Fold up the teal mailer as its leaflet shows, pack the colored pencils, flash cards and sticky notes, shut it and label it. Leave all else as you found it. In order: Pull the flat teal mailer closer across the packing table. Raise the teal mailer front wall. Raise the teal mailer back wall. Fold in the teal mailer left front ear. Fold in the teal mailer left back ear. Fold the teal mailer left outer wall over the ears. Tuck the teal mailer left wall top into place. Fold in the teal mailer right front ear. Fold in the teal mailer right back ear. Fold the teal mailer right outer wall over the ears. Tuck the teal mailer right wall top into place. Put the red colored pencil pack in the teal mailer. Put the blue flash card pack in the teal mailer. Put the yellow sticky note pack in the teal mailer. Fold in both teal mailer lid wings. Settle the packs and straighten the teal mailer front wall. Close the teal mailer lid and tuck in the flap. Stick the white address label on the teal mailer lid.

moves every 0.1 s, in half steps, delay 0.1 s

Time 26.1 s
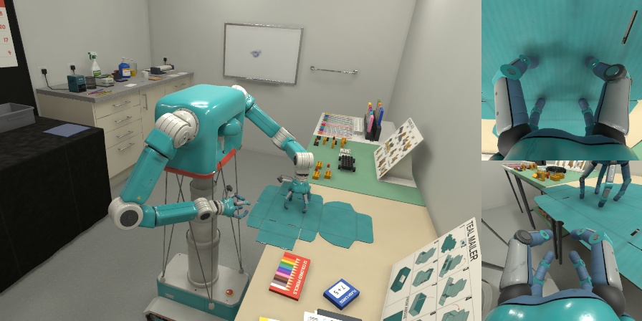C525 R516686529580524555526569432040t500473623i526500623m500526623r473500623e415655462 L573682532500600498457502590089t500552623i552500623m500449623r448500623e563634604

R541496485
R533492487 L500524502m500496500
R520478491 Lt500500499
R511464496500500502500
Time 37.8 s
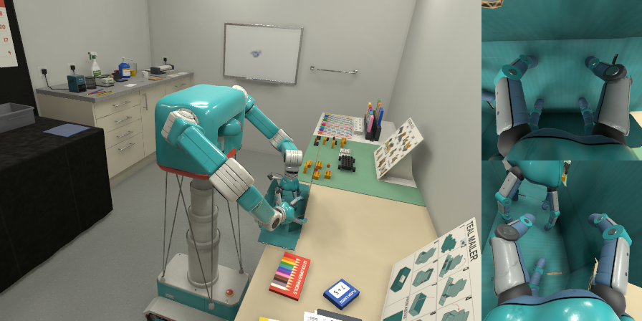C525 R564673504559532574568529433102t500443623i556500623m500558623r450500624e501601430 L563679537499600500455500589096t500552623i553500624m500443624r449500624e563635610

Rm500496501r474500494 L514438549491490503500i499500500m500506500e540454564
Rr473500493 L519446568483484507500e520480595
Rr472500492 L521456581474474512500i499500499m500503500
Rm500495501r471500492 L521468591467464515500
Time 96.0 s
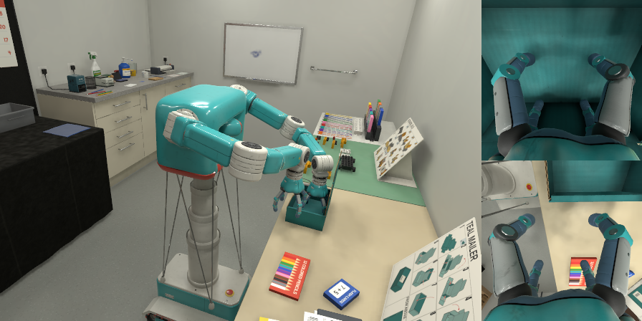C525 R556659487500600500536500407108t500439623i560500623m500560623r440500624e509589435 L590680523499600499462501592100t500557623i557500623m500444623r443500623e569614593

R492502383e436484446 L489452502
R491502363500498500500t500494500i506500500 L487434504
R493502355m500501500 L487418506e520456516
R491504354500498500500 L486412508
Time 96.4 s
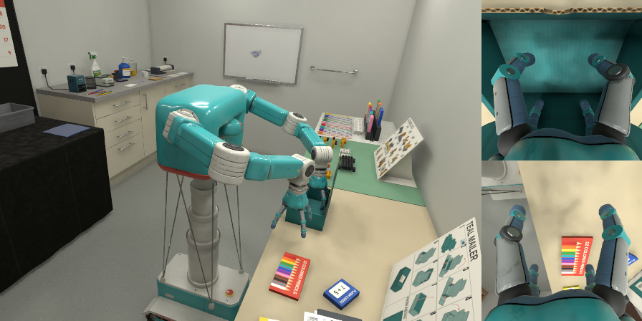C525 R554660458500600500537500407126t500427623i573500623m500573623r427500623e494587424 L587667524500600498462501592100t500557623i557500623m500444623r443500623e573608596

R491502366 L486430522
R492502391 L487458542
R496500430 L498478583502500500500
R498498467 L508488619502500498500
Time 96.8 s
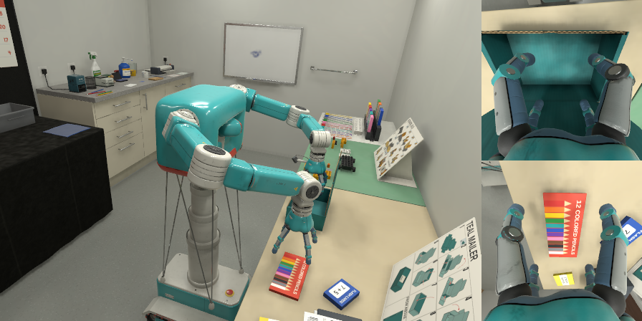C525 R552661434499600501537501407126t500427623i573500623m500573623r427500623e485587419 L586657534500600499462501593100t500557623i557500623m500444623r443500623e577603607

L516488633
R498496500 L518484629
L521480627502500502500
L524476630e484470617
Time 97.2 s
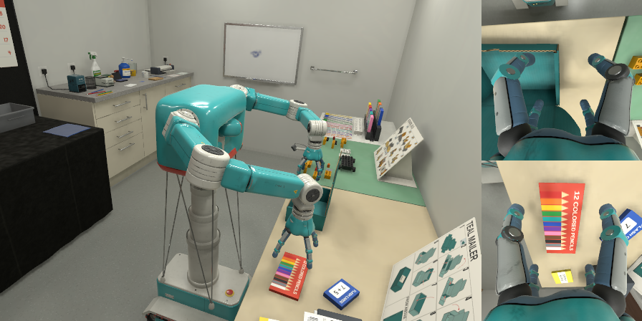C525 R552661433499600500537500407126t500427623i573500623m500573623r427500623e485587419 L590654563501600500462501592100t500557623i557500623m500444623r443500623e578602635

L525476626
L523476614
L520480593
L518484574
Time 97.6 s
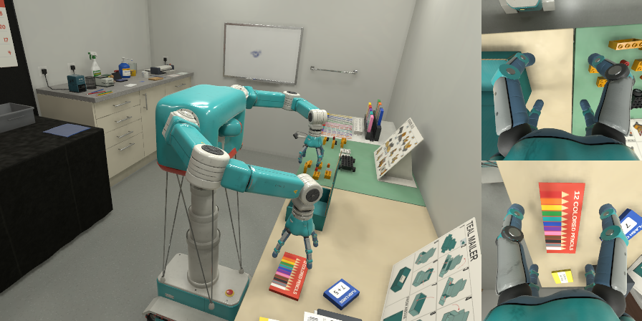C525 R552661433499600500537500407126t500427623i573500623m500573623r427500623e485587419 L596649588501600500462501593100t500557623i557500623m500444623r443500623e572595657

L509490542
L502494513
hold
hold
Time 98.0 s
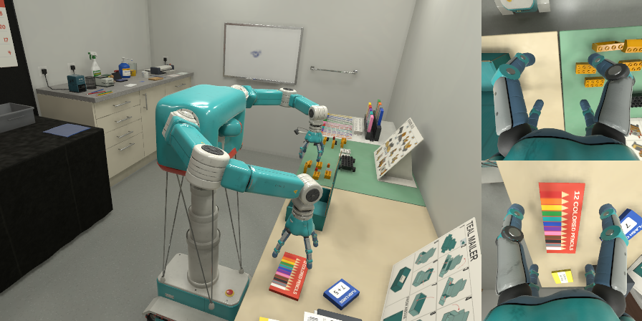C525 R552661433499600500537500407126t500427623i573500623m500573623r427500623e485587419 L597648593500600500462500593100t500557623i557500623m500444623r443500623e570594661

hold
Rt500495498i505500498m500505498r495500498
Rt500484491i516500491m500516491r484500491
Rt500475482i526500482m500526482r474500482
Rt500474479i527500478m500527478r473500478
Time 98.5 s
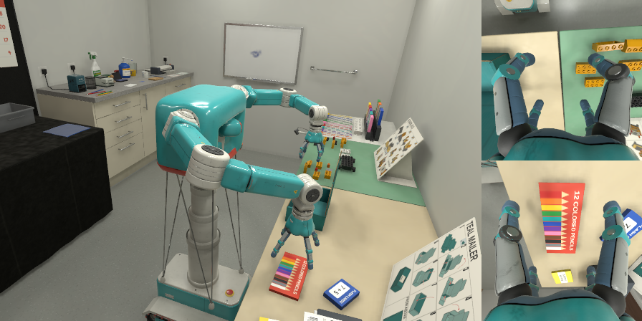C525 R552661433499600500537500407126t500413616i586500616m500585617r414500617e485587419 L597648593500600500462500593100t500557623i557500623m500444623r443500623e570594661

Rt500482484m500520482r481500482
Ri510500489
Rt500497496
hold
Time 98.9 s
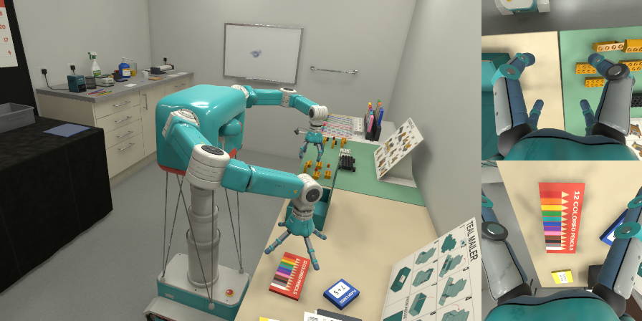C525 R552661433499600500537500407126t500396600i603500602m500604600r398500602e485587419 L597648593500600500462500593100t500557623i557500623m500444623r443500623e570594661

R498500500t500501502i500500501m500497503r500500501
R496518497t500511509i491500508m500488510r509500508
R494542497i489500509r511500509
R493560495500502500500t500512509i487500510m500490507r513500510e506524503
R495564495t500510507i488500508m500489507r512500508
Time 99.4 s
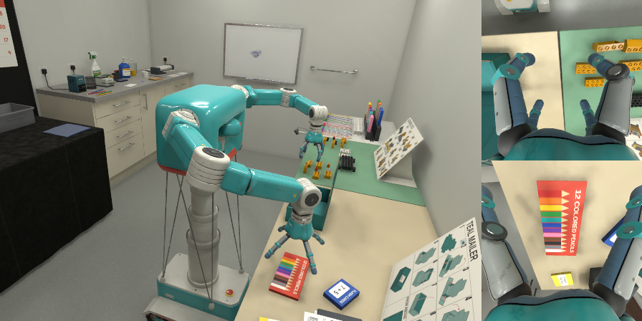C525 R552668432499600500537500407126t500405608i594500609m500593610r406500609e486591420 L597648593500600500462500593100t500557623i557500623m500444623r443500623e570594661

R496556497500502498500t500508507i490500507m500495504r510500507
R496546499t500505504i497500501m500495503r502500501
R498536500t500505503i497500502m500495503r503500502
R498528502t500506503i492500504m500491505r509500504
